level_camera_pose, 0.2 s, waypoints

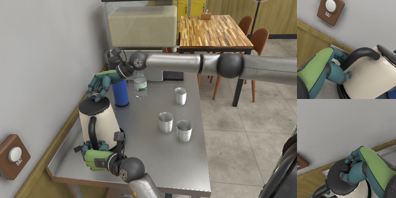R -234 428 623, -48 63 -61, -78 2 63, 18, tips 15 24 124, 15 70 125, 6 43 75, -10 40 66, -22 40 60. L -224 553 501, -25 35 90, 97 1 26, 18, tips 15 -31 124, 24 -64 125, 6 -63 125, -10 -41 63, -22 -39 57. Camera 1515, -3 58 81, 100 5 0
R442607406452563439422502563018t500500500i500500500m500500500r500500500l500500500 L444638375475535590597501526018t500500500i500500500m500500500r500500500l500500500

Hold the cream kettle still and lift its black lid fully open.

R441608405m499500499 L444641375476541588597501526018t500501501i499501501r500500502l500500501
